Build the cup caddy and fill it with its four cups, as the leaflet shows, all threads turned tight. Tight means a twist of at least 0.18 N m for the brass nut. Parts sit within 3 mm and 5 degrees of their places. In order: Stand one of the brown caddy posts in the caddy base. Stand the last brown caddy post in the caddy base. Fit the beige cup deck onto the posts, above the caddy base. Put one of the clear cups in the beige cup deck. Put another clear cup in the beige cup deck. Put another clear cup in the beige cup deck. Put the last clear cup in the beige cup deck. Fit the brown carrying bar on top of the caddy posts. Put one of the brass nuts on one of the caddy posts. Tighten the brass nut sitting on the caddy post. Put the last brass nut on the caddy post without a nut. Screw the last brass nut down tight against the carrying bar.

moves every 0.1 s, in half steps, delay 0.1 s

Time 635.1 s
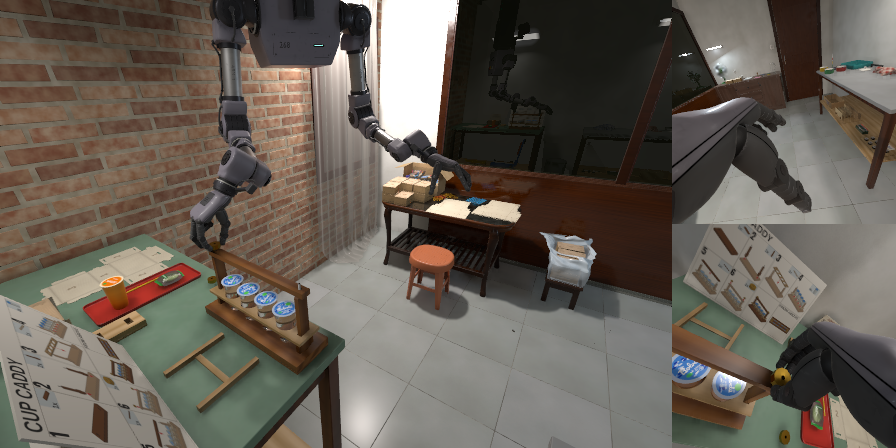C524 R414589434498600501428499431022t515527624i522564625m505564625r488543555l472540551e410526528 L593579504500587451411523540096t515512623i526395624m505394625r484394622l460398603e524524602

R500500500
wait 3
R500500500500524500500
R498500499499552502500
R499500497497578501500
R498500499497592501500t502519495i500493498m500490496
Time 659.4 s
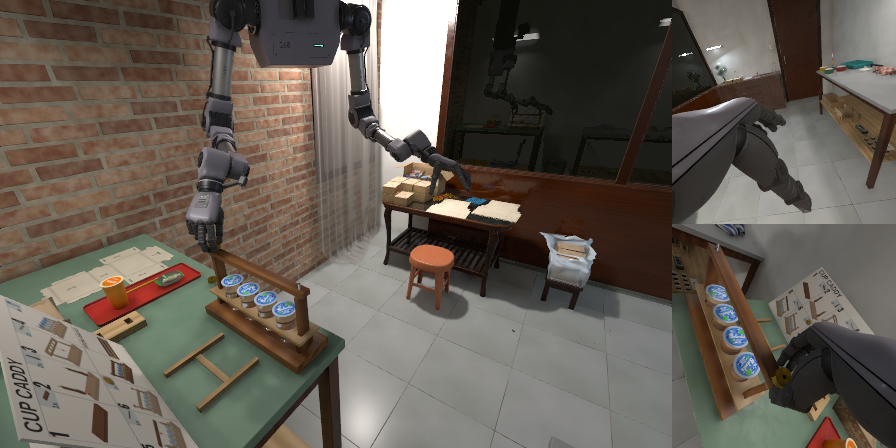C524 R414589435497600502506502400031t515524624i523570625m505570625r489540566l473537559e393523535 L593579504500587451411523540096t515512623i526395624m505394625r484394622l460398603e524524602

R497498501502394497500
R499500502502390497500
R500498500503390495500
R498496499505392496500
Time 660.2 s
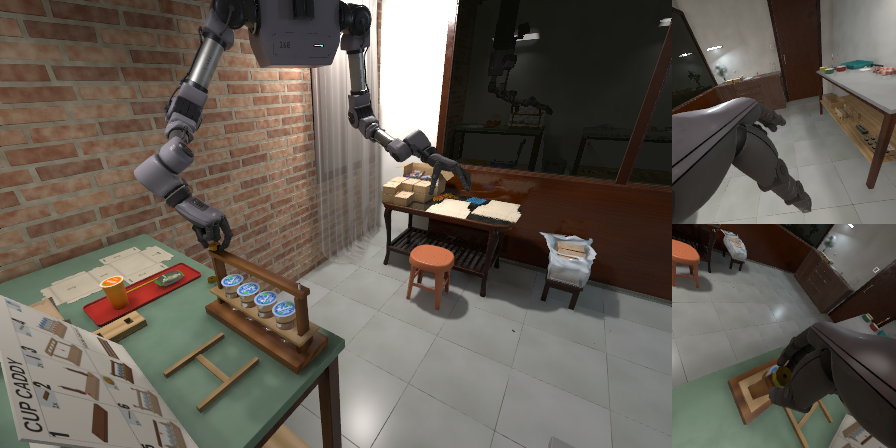C524 R413590435497600500600503503031t515524624i523570625m505570625r489540566l473537560e378513508 L593579504500587451411523540096t515512623i526395624m505394625r484394622l460398603e524524602

R501496498504420498500
R500498500503450499500
hold
hold
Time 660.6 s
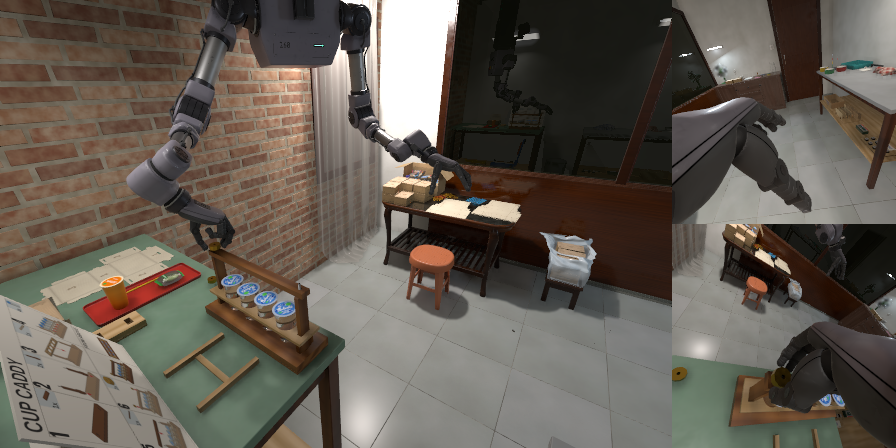C524 R413589435498600500588501548031t515524624i523570625m505570625r489540566l473537560e390512495 L593579504500587451411523540096t515512623i526395624m505394625r484394622l460398603e524524602

R501498498502500501500
hold
hold
Rm500499500
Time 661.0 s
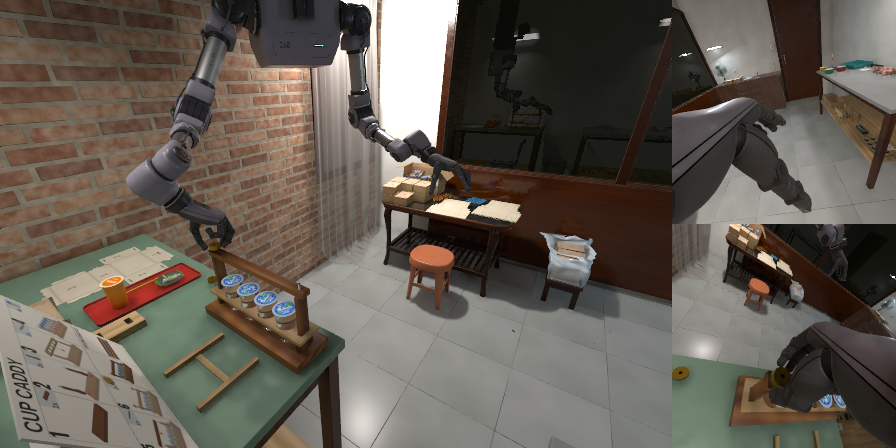C524 R413589435498600501587502549031t515524624i523570625m505570625r489540566l473537560e391512494 L593579504500587451411523540096t515512623i526395624m505394625r484394622l460398603e524524602

Rt500504500i500497500m500495500
Rt500507500i499494500
Rt500509500i499491500m500495500
Rt500498500i500496500m500499499
Rt500504499i500500499m500496499
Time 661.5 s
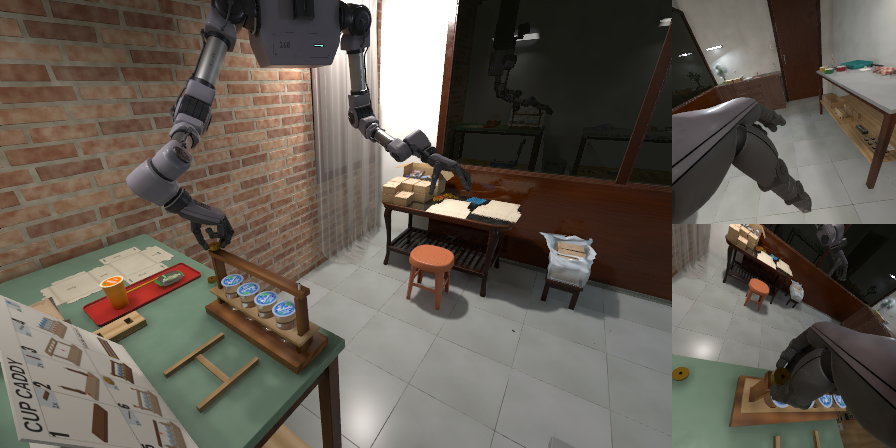C524 R413589435498600501587501549024t515527625i522565626m505567626r489540566l473537560e391512494 L593579504500587451411523540096t515512623i526395624m505394625r484394622l460398603e524524602

Rt501513496i500497498m500494497r500500498l500500498
Rt501516496i500496499m500493498r500500497l500500497
R500500500500502500500i500495499r500500497
R500500500500522500500i500494499r500500497l500500497
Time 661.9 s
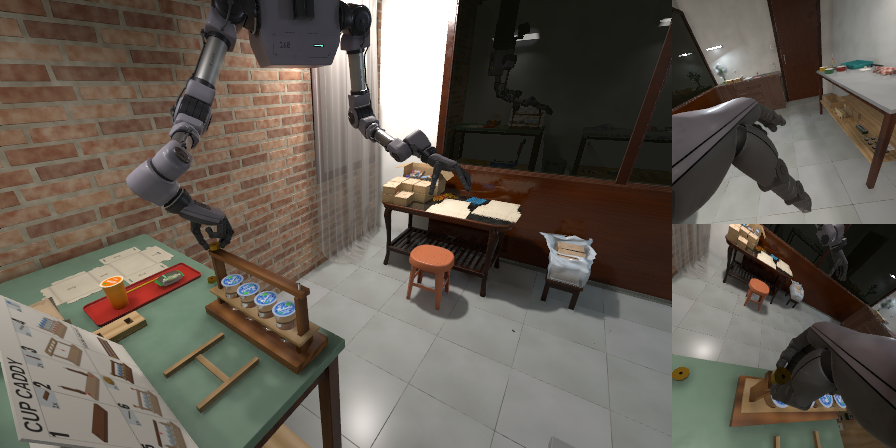C524 R413589435498600501587501549022t515528624i522565625m505566625r489540563l473537557e391512494 L593579504500587451411523540096t515512623i526395624m505394625r484394622l460398603e524524602

R501500503499548502500m500491497r500500497
R501500503497576501500t502514496r500500497l500500498
R502502501497596501500t502517495i499493498m500490496r500501497l500500498
R502502501497608501500t503519495i499492498m500489496r500501497l500501498
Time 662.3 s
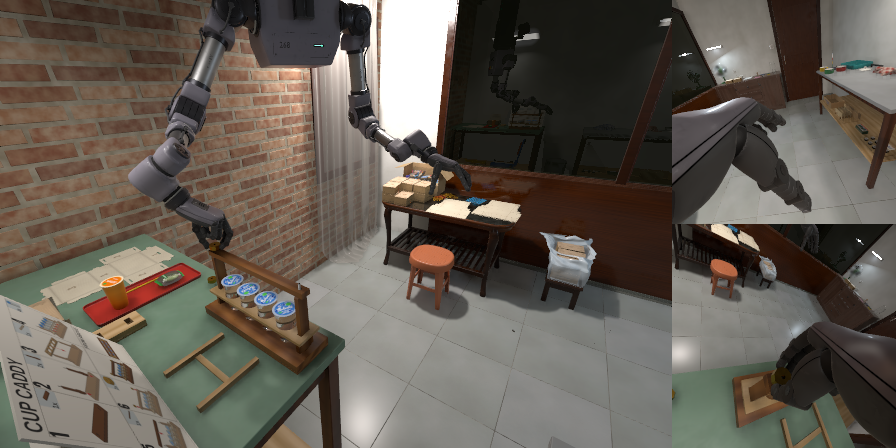C524 R413589435497600501599503511022t515528624i522565625m505566626r489540560l473537555e383513501 L593579504500587451411523540096t515512623i526395624m505394625r484394622l460398603e524524602

R502502501497612501500l500501498
R502502501496612499500t503518494r500501498
R503502499494612501500
R503502499494610501500r500501499l500501499
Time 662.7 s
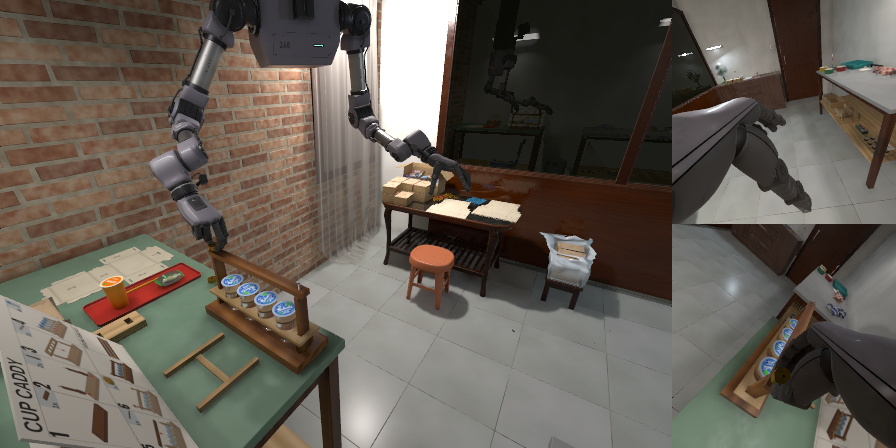C524 R413589435498600502578503438022t515529624i522565625m505566625r488542557l473538552e374514519 L592579504500587451411523540096t515512623i526395624m505394625r484394622l460398603e524524602

R503500499496610502500
R503500499496610502500
R502502497496610502500
R502502497495614504500r500501500l500501499
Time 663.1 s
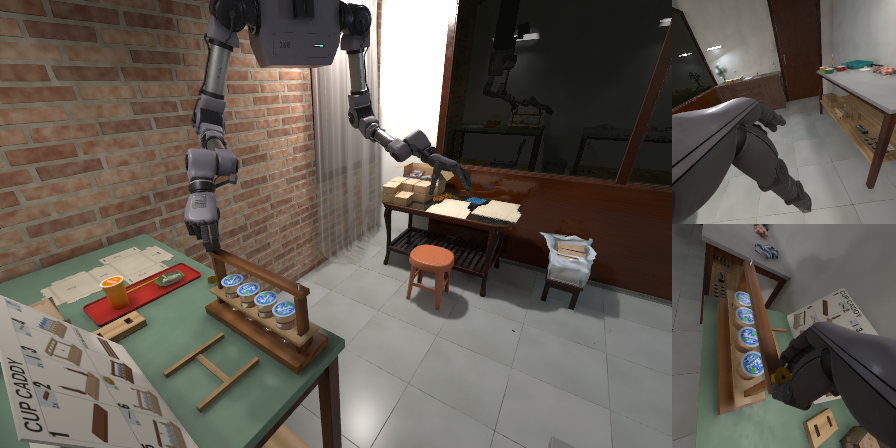C524 R414589435499600502513502401022t515529624i522565625m505566625r488542556l473539552e386521533 L592579504500587451411523540096t515512623i526395624m505394625r484394622l460398603e524524602

R501500496497612505500
R501500496498612503500
R499502497498612503500
R499502497498612503500
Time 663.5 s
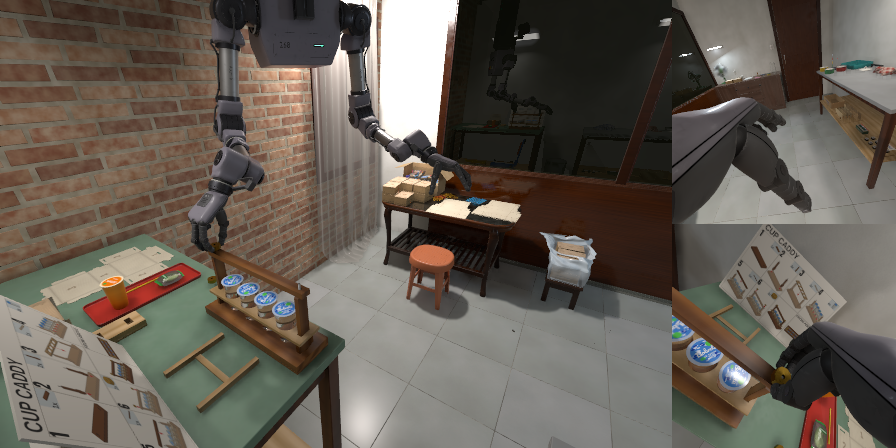C524 R414589434499600501439501421022t515529624i522565625m505566625r488543556l472540551e405526532 L593579504500587451411523540096t515512623i526395624m505394625r484394622l460398603e524524602

R498500499498612503500
R497500498498614503500
R497500498499612504500
R497500501501612503500
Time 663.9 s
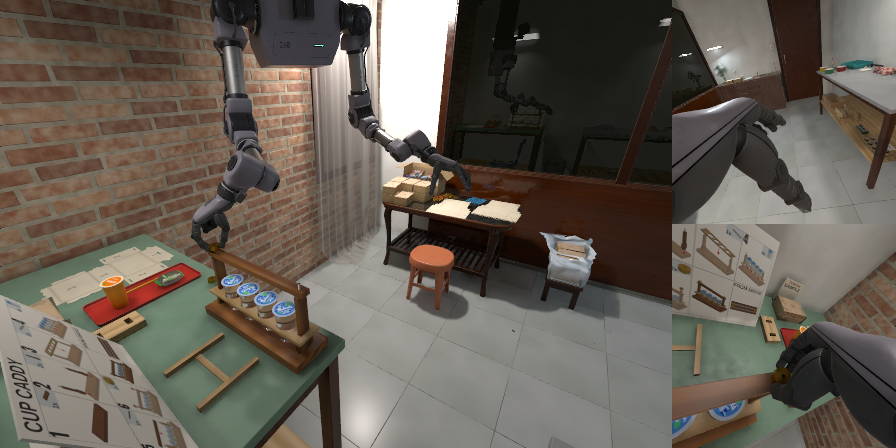C524 R413589434499600500401499488021t515529624i522564625m505566625r488543556l472540551e418525517 L593579504500587451411523540096t515512623i526395624m505394625r484394622l460398603e524524602

R497500501501608503500
R496500502501598503500
R497500501501580503500
R496500502502550501500
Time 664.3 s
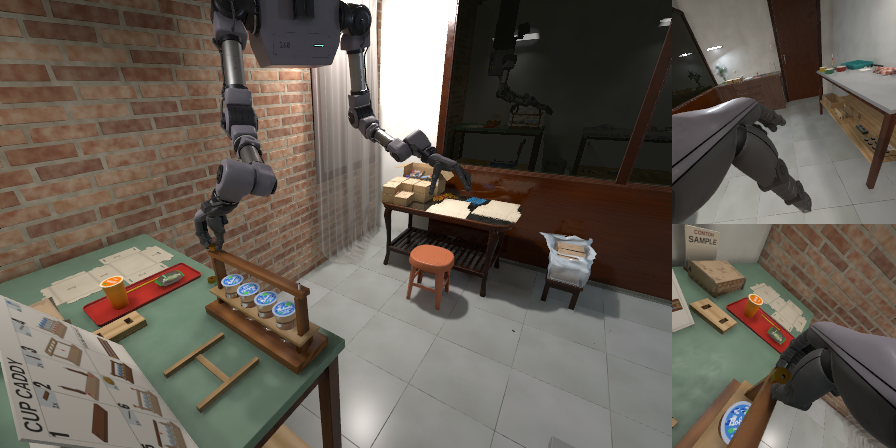C524 R413589434498600500417498556021t515529624i522565625m505566625r488543556l472540551e424518497 L593579504500587450411523540096t515512623i526395624m505394625r484394622l460398603e524524602

hold
hold
hold
R500500500500494500500t501515496i499493498m500491497
